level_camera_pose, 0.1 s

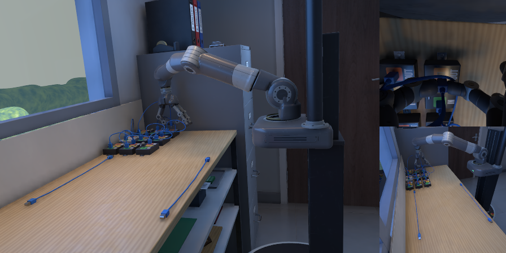R -129 317 1731, 7 100 -5, 95 -8 -30, 9, tips 0 -18 157, 30 99 175, 0 14 159, -30 99 175. Base. Camera 378, -2 19 98, 100 9 0
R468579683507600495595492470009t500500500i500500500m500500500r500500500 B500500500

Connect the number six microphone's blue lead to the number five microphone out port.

R468583683507600495595492470000t500523485m500464472
